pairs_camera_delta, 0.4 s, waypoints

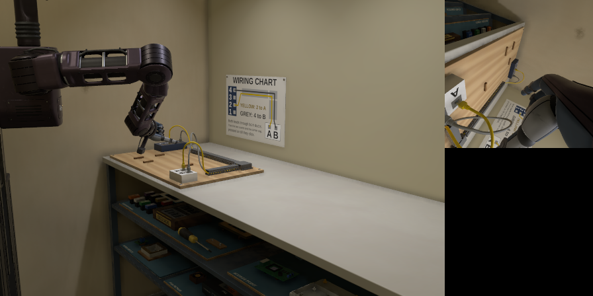R -191 -29 1540, 74 29 61, -59 -16 79, 60, tips 13 -10 103, 13 89 104, 5 36 63, -8 34 56, -18 33 50. Base. Camera 1287, 0 -98 -20

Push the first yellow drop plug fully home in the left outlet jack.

position x=+16 y=+60 z=+33 rotation rx=-0.1 ry=+0.0 rz=+0.1 grip=-32 thumb thumb_x=+1 thumb_y=+22 thumb_z=-12 index index_x=+0 index_y=-24 index_z=-12 middle middle_x=+0 middle_y=+0 middle_z=+0 ring ring_x=+0 ring_y=+0 ring_z=+0 little little_x=+0 little_y=+0 little_z=+0
